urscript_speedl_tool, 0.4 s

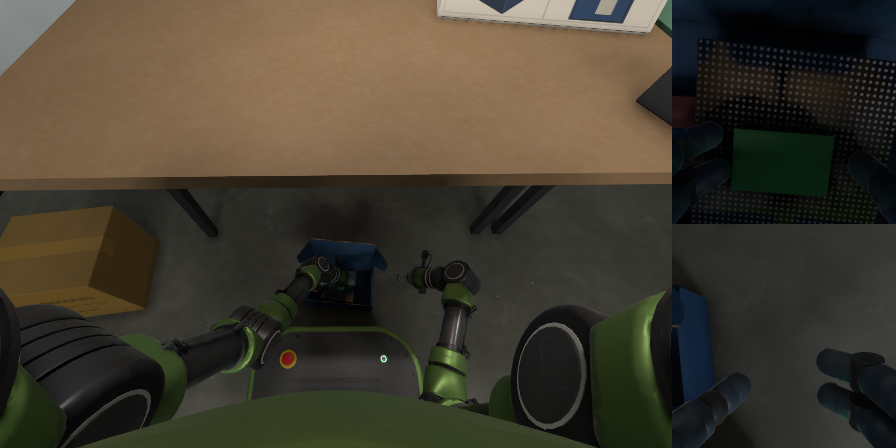R 262 902 298, 3 96 27, 99 0 -10, 40, tips 0 -29 145, 12 28 146, -12 28 146. L 5 1057 335, 1 99 12, 99 0 -11, 73, tips 0 48 146, 12 -45 147, -12 -40 145. Base. Head 0 60. Camera 1112, 0 87 50, 100 0 0

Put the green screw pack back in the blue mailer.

speedl(in_tool([0.000, -0.002, 0.002, 0.00, 0.00, 0.00]), a=5) # right
rq_move(176) # right
set_thumb([0.000, 0.000, 0.000]) # right
set_index([0.000, 0.000, 0.000]) # right
set_middle([0.000, 0.000, 0.000]) # right
speedl(in_tool([0.000, 0.000, -0.039, 0.01, 0.01, -0.01]), a=5) # left
rq_move(89) # left
set_thumb([0.000, -0.008, 0.000]) # left
set_index([0.000, 0.000, 0.000]) # left
set_middle([0.000, -0.012, 0.000]) # left
set_base([0.000, 0.000, 0.000])
set_head([0.00, 0.00])
